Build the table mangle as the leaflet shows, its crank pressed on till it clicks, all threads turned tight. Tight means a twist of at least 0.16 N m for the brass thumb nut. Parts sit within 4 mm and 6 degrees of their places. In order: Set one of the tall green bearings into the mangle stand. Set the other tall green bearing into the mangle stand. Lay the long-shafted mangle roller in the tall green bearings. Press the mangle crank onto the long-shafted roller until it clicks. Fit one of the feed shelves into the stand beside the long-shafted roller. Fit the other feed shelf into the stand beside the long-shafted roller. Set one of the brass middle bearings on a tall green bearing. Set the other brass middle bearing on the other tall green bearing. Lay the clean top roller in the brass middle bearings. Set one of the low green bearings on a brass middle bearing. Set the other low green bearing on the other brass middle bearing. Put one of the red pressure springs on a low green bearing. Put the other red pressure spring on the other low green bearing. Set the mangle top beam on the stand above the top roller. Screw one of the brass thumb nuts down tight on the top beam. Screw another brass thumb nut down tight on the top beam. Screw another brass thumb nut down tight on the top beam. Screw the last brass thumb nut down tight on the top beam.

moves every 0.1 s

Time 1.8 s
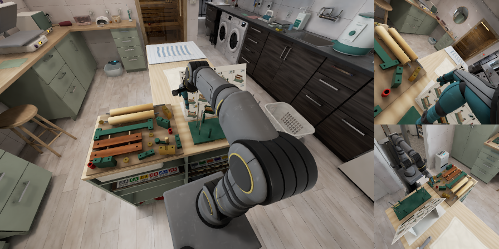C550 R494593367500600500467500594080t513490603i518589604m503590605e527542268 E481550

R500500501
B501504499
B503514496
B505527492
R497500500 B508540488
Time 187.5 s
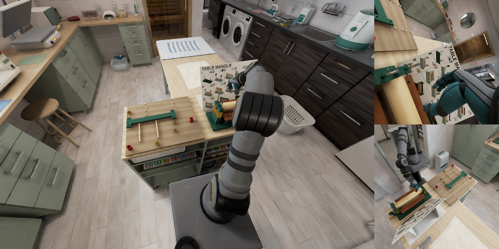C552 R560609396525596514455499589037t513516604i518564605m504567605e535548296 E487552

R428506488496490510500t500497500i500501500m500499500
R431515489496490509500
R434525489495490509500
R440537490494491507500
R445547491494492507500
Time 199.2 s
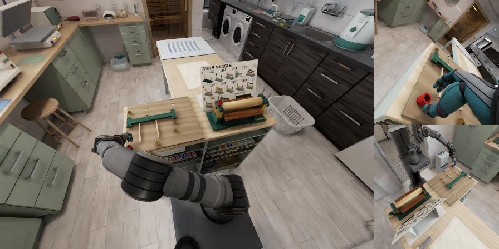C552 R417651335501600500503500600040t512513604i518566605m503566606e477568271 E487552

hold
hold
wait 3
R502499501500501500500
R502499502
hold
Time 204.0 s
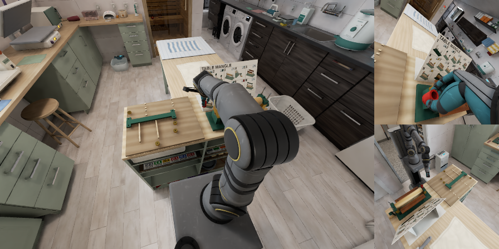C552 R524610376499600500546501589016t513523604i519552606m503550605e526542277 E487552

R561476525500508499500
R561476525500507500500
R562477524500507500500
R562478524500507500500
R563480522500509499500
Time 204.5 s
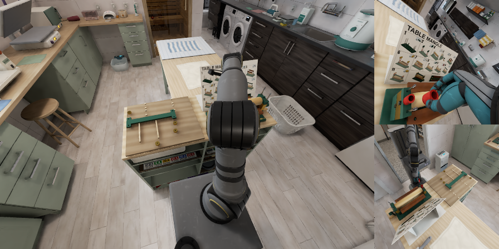C552 R552599387499600499556501583016t513523604i519552606m503550605e519545287 E487552

R565484520501509500500i499490496m500496499
R567491516501508500500
R569497512501507500500
R570505508500507499500
R570510504500507499500
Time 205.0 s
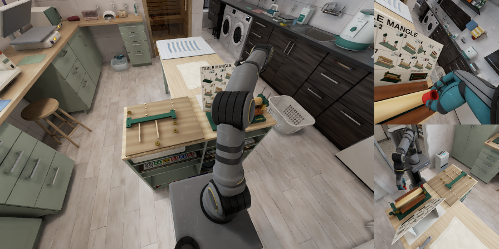C552 R583597393499600499566501575015t512523604i519552605m503550606e526552304 E487552

R569515501501507500500
R567516500501507500500
R559515499501506500500
R547512499500505500500
R528507499
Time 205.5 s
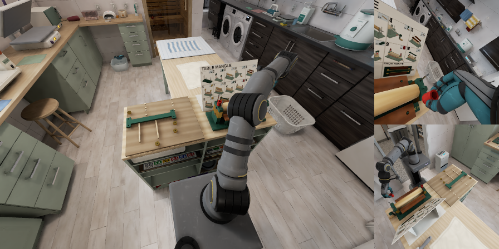C552 R609604393498600499573502569015t512523604i519552605m503550606e540562314 E487552

hold
hold
hold
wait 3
R499500500
hold
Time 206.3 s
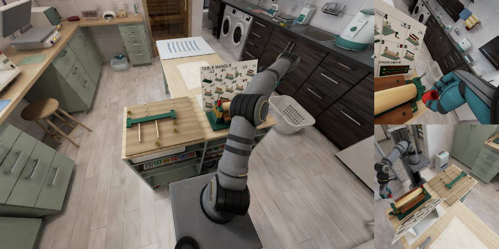C552 R610604393499600500573501569015t512523604i519552605m503550606e542563315 E487552

hold
hold
B501500500
B509503500
B523507500
R498500503 B538512500
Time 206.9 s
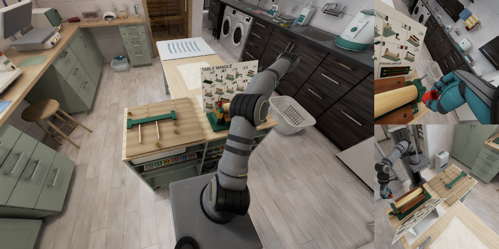C552 R610604394498600500573501569015t512523604i519552605m503550606e541563316 E487552

B548515500
B550516500
B546515500
B535511500
B519506500
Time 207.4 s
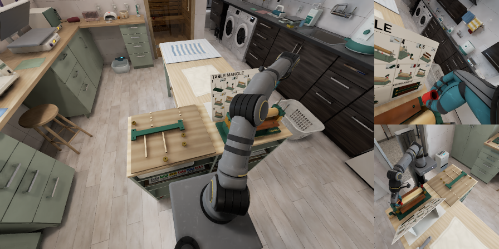C552 R611604393499600499573501569015t512523604i519552605m503550606e543563314 E487552

hold
hold
hold
hold
hold
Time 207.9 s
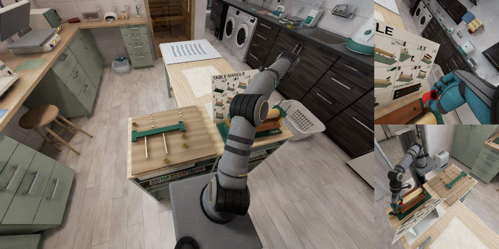C552 R610604393499600500573501569015t512523604i519552605m503550606e542563315 E487552

hold
R502499499
R510495494
R520491488
R533488480
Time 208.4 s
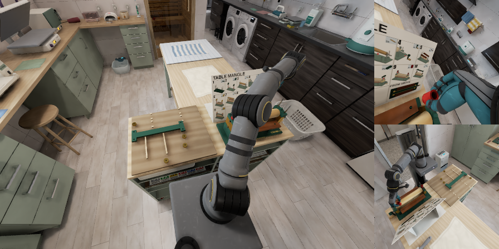C552 R615602390499600500573501569015t512523604i519552605m503550606e544563314 E487552

R542488475t503515496i498489497m501496498
R545499474
R541513476
R529526483501501499500
R516532491
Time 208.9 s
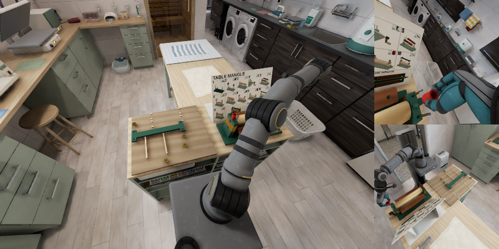C552 R632606380499600500573501568016t514523605i517553606m504550605e554565312 E487552

R506533497
R501530499t500515496i500489496m500497499
R500521500
R499511500
R500504500
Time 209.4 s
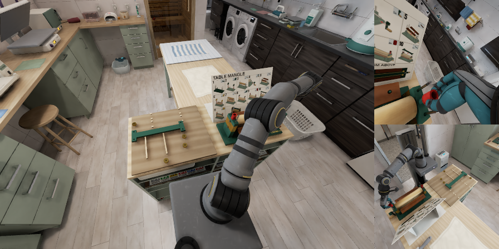C552 R633617380499600501573500568016t514523605i517552606m503550605e554565312 E487552

hold
hold
hold
Rt499515496
R500502500
R500504500501499500500
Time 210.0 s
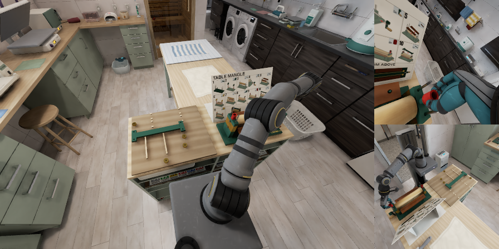C552 R633617380499600501573500568016t512523605i517552606m503550606e554566313 E487552

R500505500502499500500
R500505500
R500505500
R500506500
R500505500
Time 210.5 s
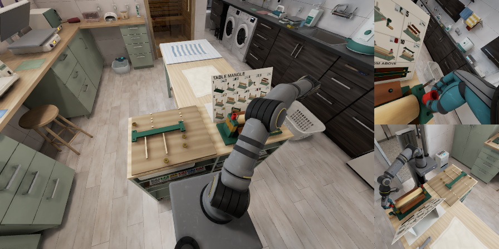C552 R633620380499600502573499569016t512523605i517552606m503551606e554565312 E487552

R500506500
R500506500
R500505500
R500503500t502515495
hold
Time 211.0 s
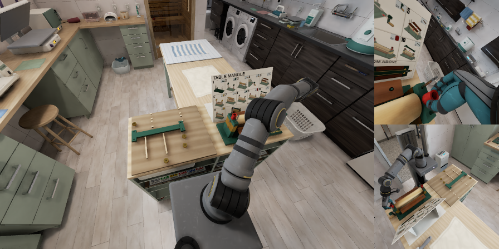C552 R634622380499600502573499569016t512523604i517552606m503551606e554566312 E487552

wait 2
Rt502511498i500492498
Rt501504499i500497499m500499499
Rt500499500i500501500m500501500
Rm500502500
Rt499498500i500502500m500502500
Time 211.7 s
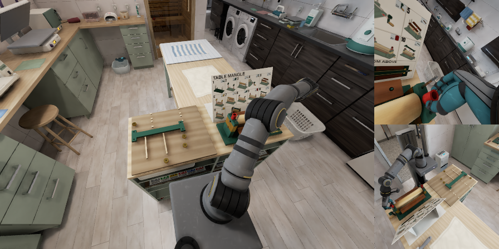C552 R634622379499600502573499569020t512521604i518554606m503552606e554566312 E487552

Rt500498500i500502500m500503500
Rt500495500i500507500m500507500
Rt500490500i500512500m500513500
Rt500485500i500515500m500517500
Rt501489500i500512500
Rt501495500
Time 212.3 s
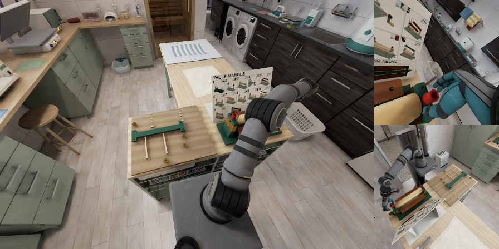C552 R634622379499600502573499569044t512510605i518567606m503567606e554566312 E487552

hold
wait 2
R499497500
R499485500
R497470500
R485457499500498500500
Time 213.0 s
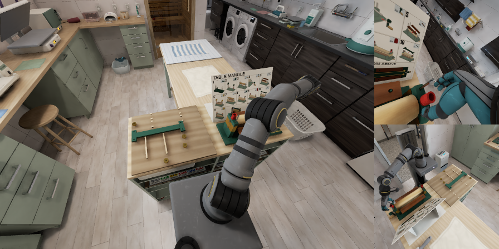C552 R633619379499600502573499569052t513507604i518572606m503571606e554565312 E487552

R469453498500495500500
R448466496500493500500
R433483495500491500500
R425496494500489500500
R423500494499486500500
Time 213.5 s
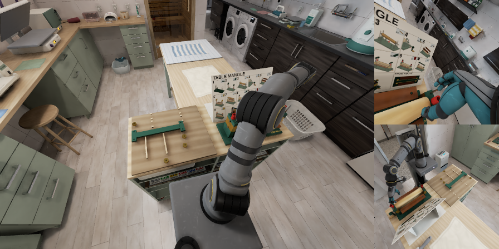C552 R610605378500600503565498576052t513507604i518572606m503571606e539551301 E487552

R423500493499485500500
R423500493499486500500
R422500494499487500500
R423501494499487501500
R423501494499487501500
